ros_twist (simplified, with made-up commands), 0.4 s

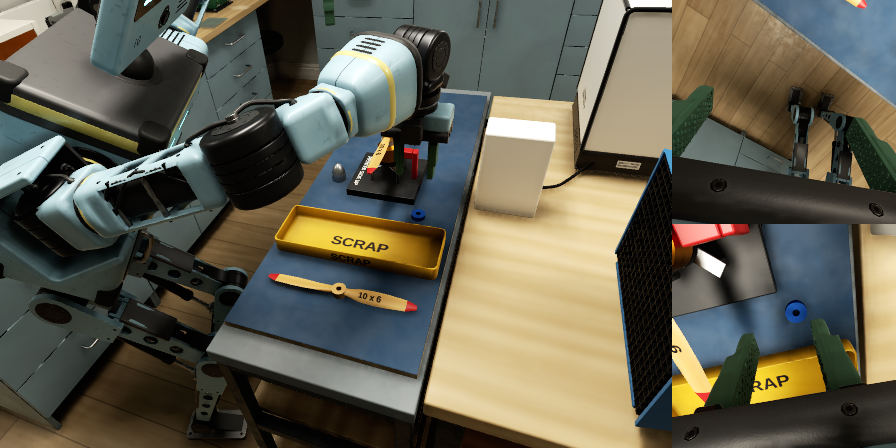R 616 -105 112, 1 0 -100, 93 -37 1, 44. L 482 298 273, 0 0 -100, 0 -100 0, 110. Base. Camera 502 -753 577, -4 74 -67, 100 -2 -9

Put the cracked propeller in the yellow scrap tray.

right_twist: {linear: {x: -0.056, y: 0.162, z: 0.126}, angular: {x: 0.00, y: 0.00, z: 0.00}}
right_gripper: {position: 0.044}
left_twist: {linear: {x: 0.000, y: 0.000, z: 0.000}, angular: {x: 0.00, y: 0.00, z: 0.00}}
left_gripper: {position: 0.110}
cmd_vel: {linear: {x: 0.000, y: 0.000}, angular: {z: 0.000}}
